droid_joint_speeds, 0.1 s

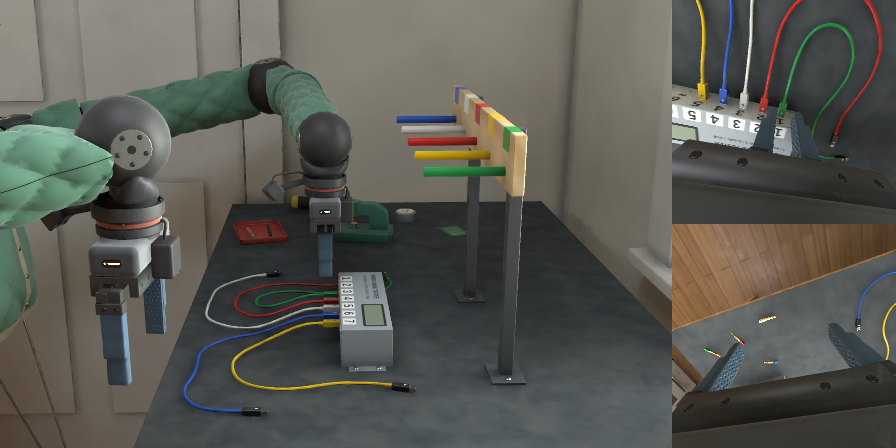R joints 143 84 -126 113 -79 104 -152, 592 -583 174, 0 0 -100, 0 100 0, 110. L joints 103 24 -96 101 -79 86 -98, 732 -55 79, 0 0 -100, -11 99 0, 20. Torso joints 455. Camera 856 -1351 528, -8 96 -28, 100 8 -1

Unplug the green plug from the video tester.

[0.00, 0.00, 0.00, 0.00, 0.00, 0.00, 0.00, 0.00, -0.04, -0.02, -0.02, -0.04, -0.04, -0.02, -0.06, 0.82, -0.001]
